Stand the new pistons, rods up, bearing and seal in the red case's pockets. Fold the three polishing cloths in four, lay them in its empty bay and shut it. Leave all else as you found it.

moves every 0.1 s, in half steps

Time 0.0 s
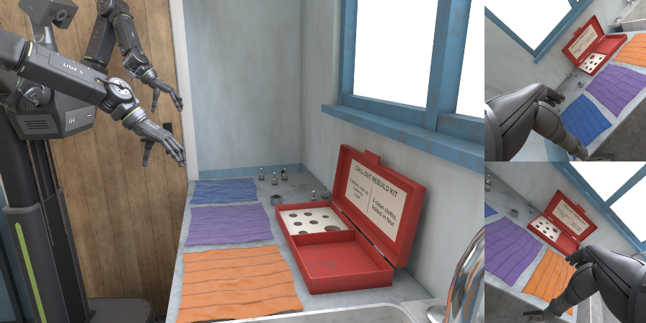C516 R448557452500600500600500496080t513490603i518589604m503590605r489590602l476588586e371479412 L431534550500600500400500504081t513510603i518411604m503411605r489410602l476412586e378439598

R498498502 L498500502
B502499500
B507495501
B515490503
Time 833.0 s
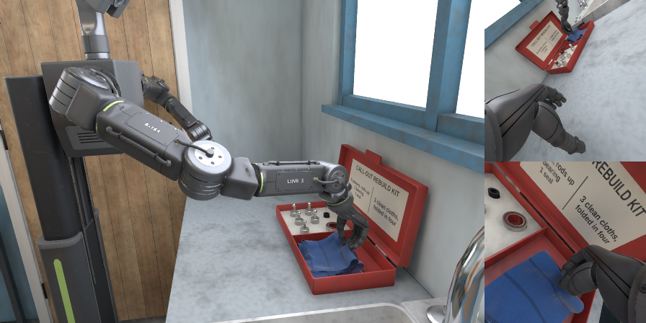C516 R564610434482598496596518523000t514534604i517549604m506545607r490541602l477542592e480548403 L477603552505600497413506549072t513503604i517418605m504418605r490418602l476418589e408519605

R508506502
R508506502
R508506502502500498500
R508506502502500496500
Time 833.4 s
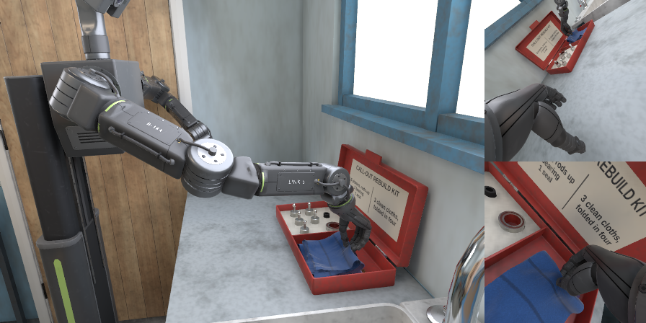C516 R566612434484599496596517523000t514534604i517549604m506545607r490541602l477542592e481547406 L477603552505600497413506549072t513503604i517418605m504418605r490418602l476418589e408519605

R508506502
R508506502
R508506502500500498500
R506506502
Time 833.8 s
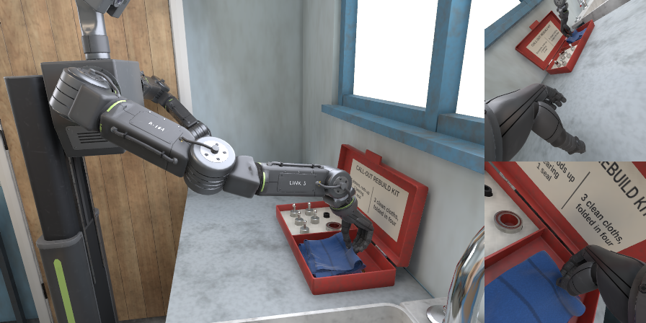C516 R568613435485599497596515523000t514534604i517549604m506545607r490541602l477542592e482547409 L477603552505600497413506549072t513503604i517418605m504418605r490418602l476418589e408519605

R504504500
R500502500500500498500
hold
hold
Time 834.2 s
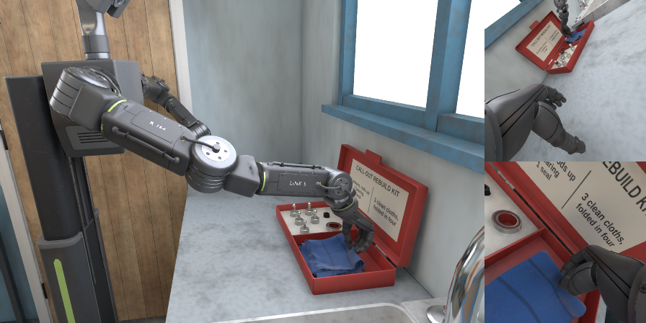C516 R568614435486599497596514523000t514534604i517549604m506545607r490541602l477542592e483547411 L477603552505600497413506549072t513503604i517418605m504418605r490418602l476418589e408519605

hold
R498498498502500500500t502522489
R500496498t501514493i500494498m498495496r500505501l499505501
Rt499498499i501504500m499506499r500509500l499510501
R500496498t499486501i501510501m499516501r500517500l501514500
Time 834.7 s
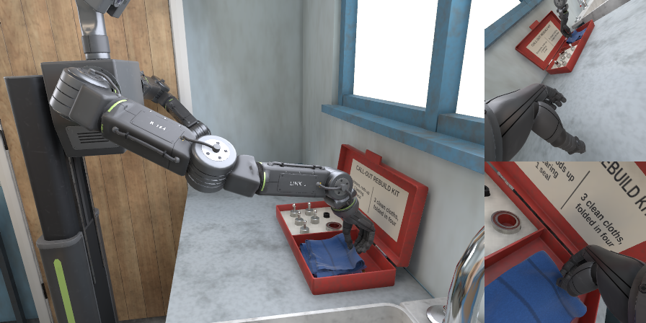C516 R568614435486599497596514523001t514534603i517550604m504546606r490545603l476547593e483547411 L477603552505600497413506549072t513503604i517418605m504418605r490418602l476418589e408519605

R500498498t499484501i500510501m499514499l501511500
R500498498t499487501i500507501m499509499r500510500
R500498498500500498500t499494501l500506499
R500496498t500498500
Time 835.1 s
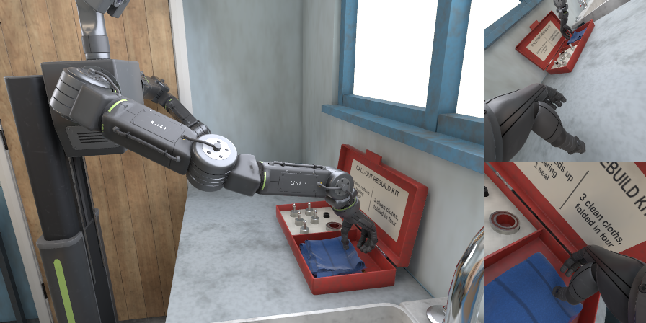C516 R569614435486599497596514523028t513519604i518560605m503560605r489560602l477559592e483546411 L477603552505600497413506549072t513503604i517418605m504418605r490418602l476418589e408519605

R500496498500500496500
R500496500t500501500m500499500l500501500
R500498500502500496500
hold
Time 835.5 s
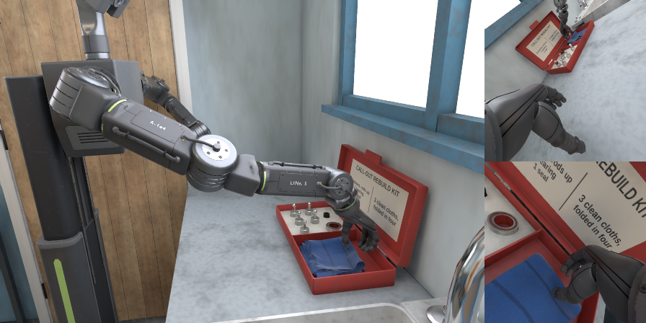C516 R570613435488599497596512523028t513519604i518560605m503560605r489560602l477562592e483547411 L477603552505600497413506549072t513503604i517418605m504418605r490418602l476418589e408519605

R500498498
R500498498502500498500
hold
R498498500500500498500
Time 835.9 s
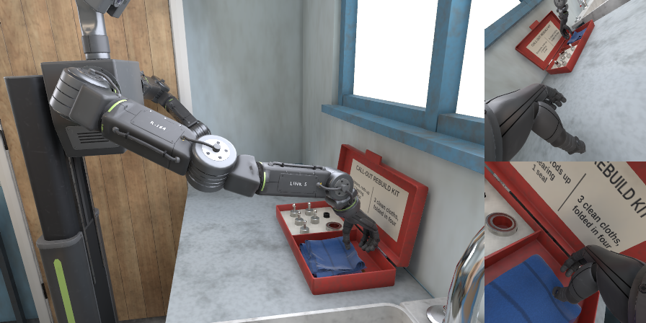C516 R570613435489599498597511523027t513519604i518560605m503559605r489560602l477562592e483547411 L477603552505600497413506549072t513503604i517418605m504418605r490418602l476418589e408519605

hold
R498498498
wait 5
R496498498
hold
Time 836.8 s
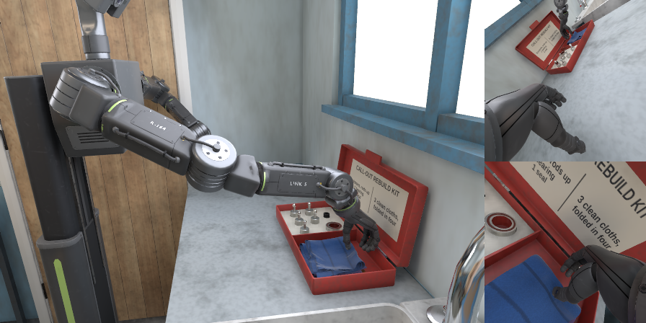C516 R570613435490599498597511523027t513519604i518560605m503559605r489560602l477562592e483547411 L477603552505600497413506549072t513503604i517418605m504418605r490418602l476418589e408519605

R494498498
hold
hold
hold
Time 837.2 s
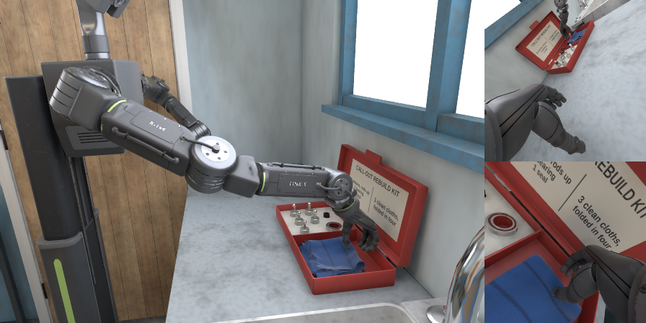C516 R570613435490599498597511523027t513519604i518560605m503559605r489560602l477562592e483547410 L477603552505600497413506549072t513503604i517418605m504418605r490418602l476418589e408519605

R500494498502502494500
R504492498503502490500
R504490498503502486500
R502490500503502486500
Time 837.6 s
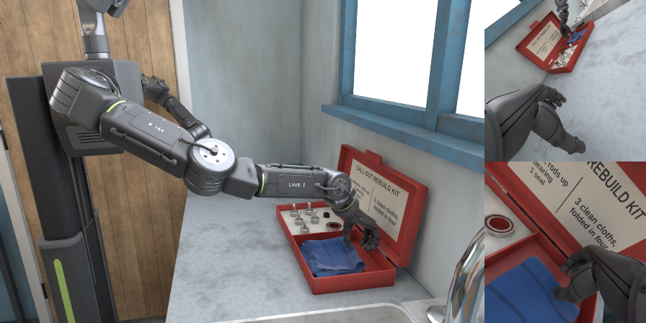C516 R571612435494600499597506522027t513519604i518560605m503559605r489560602l477562592e482548408 L477603552505600497413506549072t513503604i517418605m504418605r490418602l476418589e408519605

R500488500503502486500
R498484500503502486500
R496480500503502486500
R492478498503504488500
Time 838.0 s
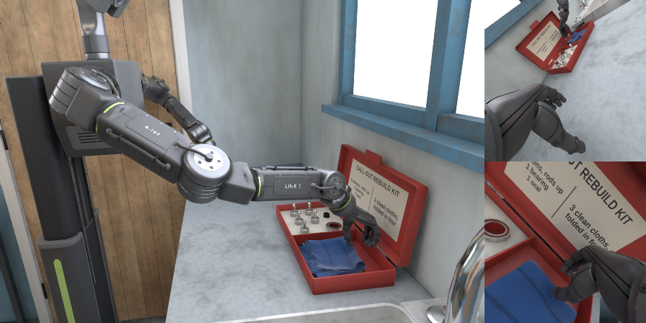C516 R571610435503600501598497521027t513519604i518560605m503559605r489560602l477562592e479550404 L477603552505600497413506549072t513503604i517418605m504418605r490418602l476418589e408519605

R490474501503504488500
R488474501503504488500
R488476501503502488500
R486474501503502490500
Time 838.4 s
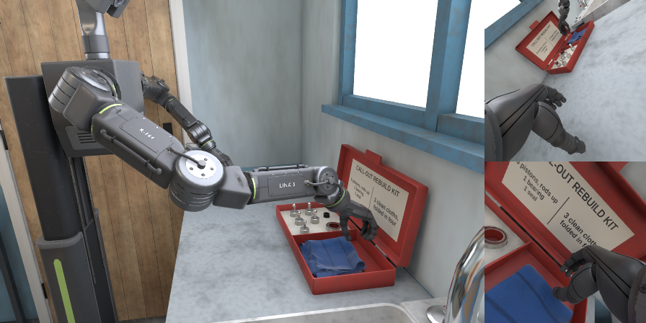C516 R570606436510599502598490519027t513519604i518560605m503559605r489560602l477562592e476552398 L477603552505600497413506549072t513503604i517418605m504418605r490418602l476418589e408519605

R482474501502502492500
R478472503502502492500
R470468504502502492500
R462466504502502494500
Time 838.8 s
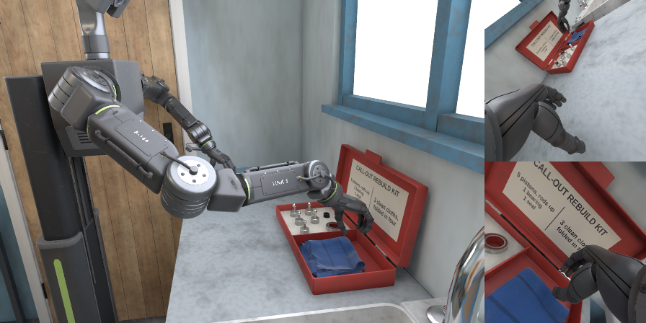C516 R567601436515599503597485518027t513519604i518560605m503559605r489560602l477562592e473553393 L477603552505600497413506549072t513503604i517418605m504418605r490418602l476418589e408519605

R456462506502504494500
R454464506502504494500
R454464508
R456466506502502496500
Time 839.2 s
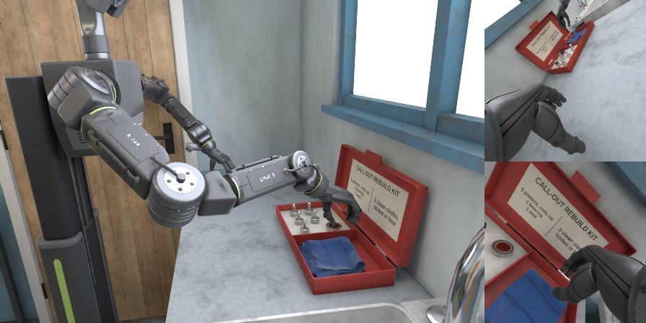C516 R560595438519598503597481515027t513519604i518560605m503559605r489560602l477562592e468554387 L477603552505600497413506549072t513503604i517418605m504418605r490418602l476418589e408519605

R462468506502502496500
R470476504e491494480
R482484503
hold
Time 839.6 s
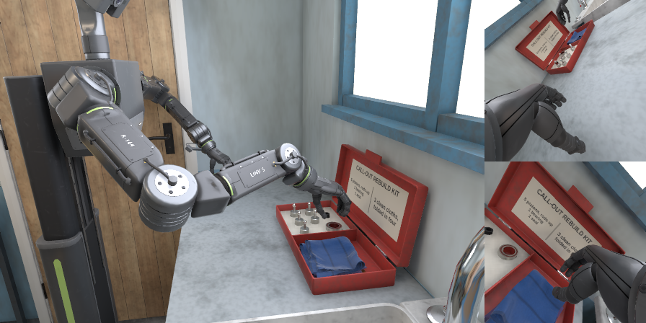C516 R555591439521598504597479514027t513519604i518560605m503559605r489560602l477562592e466554384 L477603552505600497413506549072t513503604i517418605m504418605r490418602l476418589e408519605

R496496500500500500500
hold
hold
R498500498
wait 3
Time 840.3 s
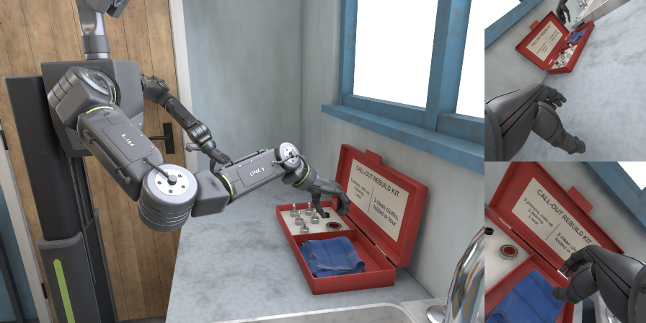C516 R555591439521598503597479514027t513519604i518560605m503559605r489560602l477562592e466553383 L477603552505600497413506549072t513503604i517418605m504418605r490418602l476418589e408519605

hold
hold
R500500500
hold
hold
R498498498
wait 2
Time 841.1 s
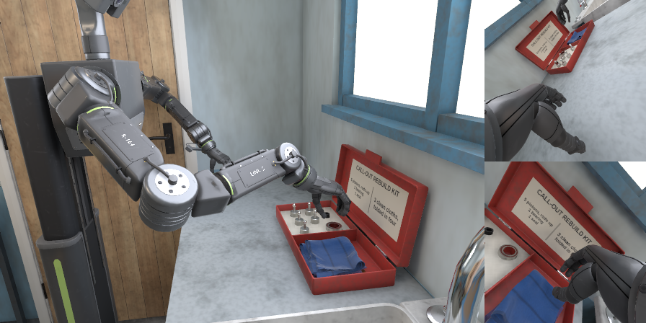C516 R555591439521598503597479514027t513519604i518560605m503559605r489560602l477562592e466553384 L477603552505600497413506549072t513503604i517418605m504418605r490418602l476418589e408519605

R498490504502500494500t500494500i500505500m500506500r500505500l500505500
R501480512501500488500i500506500r500506500l500506500
R503468522503502478500t500495500m500505500
R506456530505502472500
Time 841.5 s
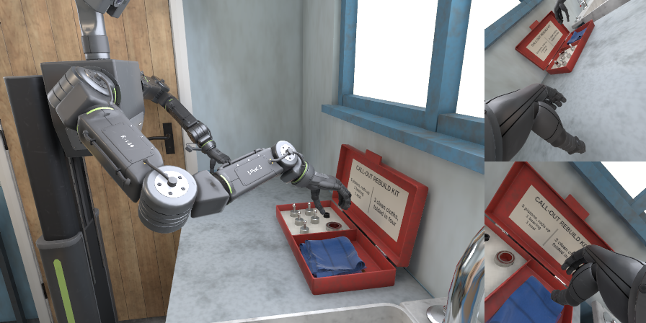C516 R556587441529596504595471514039t513514605i518566605m503565605r489566602l477567592e466554384 L477603552505600497413506549072t513503604i517418605m504418605r490418602l476418589e408519605

R506450536504502466500
R508446538504502462500
R510446540506502462500
R514450541506502462500
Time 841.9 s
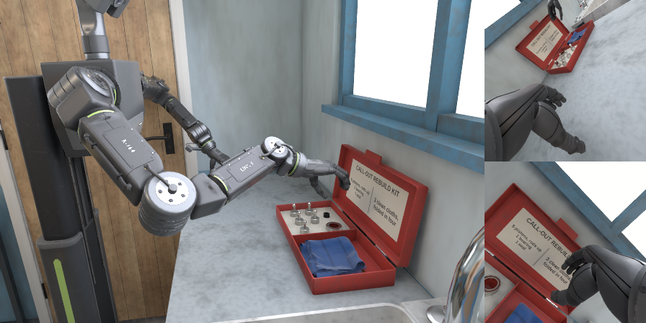C516 R558578448548587506587451512039t512513605i518566605m503566605r489566602l477568592e465558387 L477603552505600497413506549072t513503604i517418605m504418605r490418602l476418589e408519605

R516454541504502466500
R518460541504502468500
R520462541504502470500
R520464541504502470500
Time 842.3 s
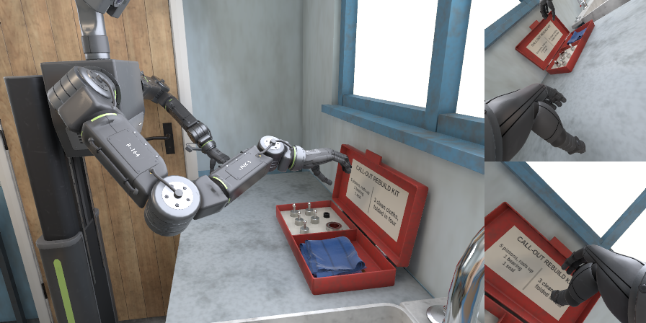C516 R562571455564577507576436509039t512513605i518566605m503566605r489566602l477568592e465562394 L477603552505600497413506549072t513503604i517418605m504418605r490418602l476418589e408519605

R522464541504502470500
R522466541504502470500e509514550
R524470535503504472500
R526474529503504474500
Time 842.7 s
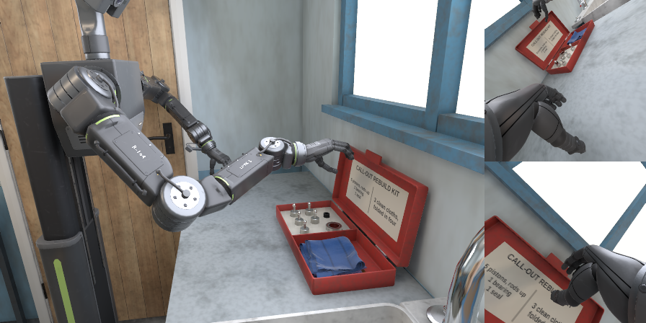C516 R567565462576565507564424507039t512513605i518566605m503566605r489566602l477568592e466565402 L477603552505600497413506549072t513503604i517418605m504418605r490418602l476418589e408519605

R525480521503502482500
R525486515
R522490509502500494500
R524494503
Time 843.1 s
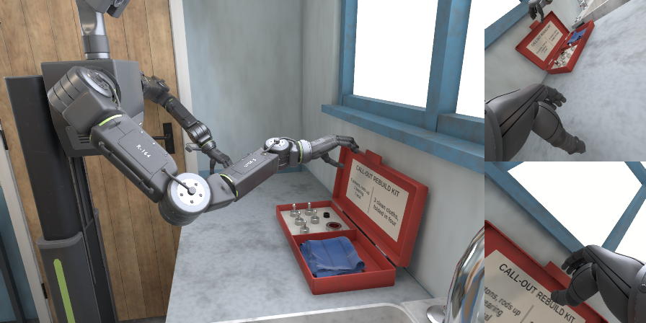C516 R572563465580559507559419506039t512513605i518566605m503566605r489566602l477568592e468565408 L477603552505600497413506549072t513503604i517418605m504418605r490418602l476418589e408519605

R524496501500500496500
R526496501
R524496501500500496500
R520496501
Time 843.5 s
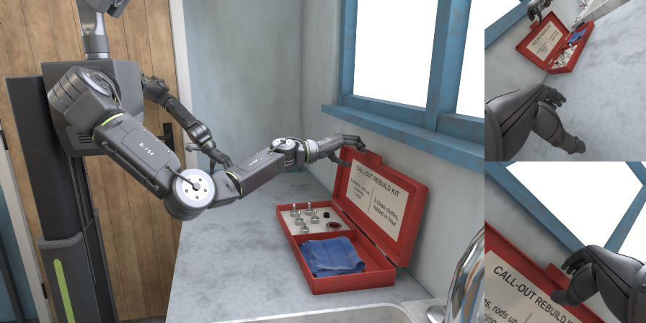C516 R577562466581558507557418506039t512513605i518566605m503566605r489566602l477568592e470564411 L477603552505600497413506549072t513503604i517418605m504418605r490418602l476418589e408519605

R514496499502500498500
hold
R500498498
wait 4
R504500498
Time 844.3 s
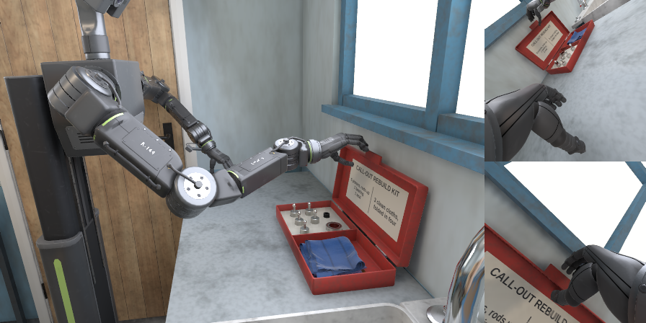C516 R578562466582557508557418505039t512513605i518566605m503566605r489566602l477568592e471563412 L477603552505600497413506549072t513503604i517418605m504418605r490418602l476418589e408519605

R510498497
R514498499
R516498499
R516500499
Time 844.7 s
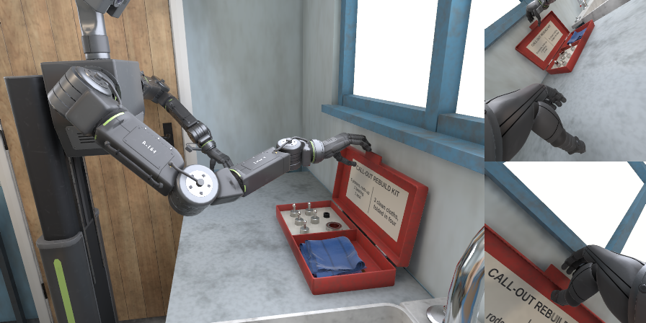C516 R580562466582557508557418505039t512513605i518566605m503566605r489566602l477568592e472562414 L477603552505600497413506549072t513503604i517418605m504418605r490418602l476418589e408519605

R516498499
R516498499
R516498499
R516500499
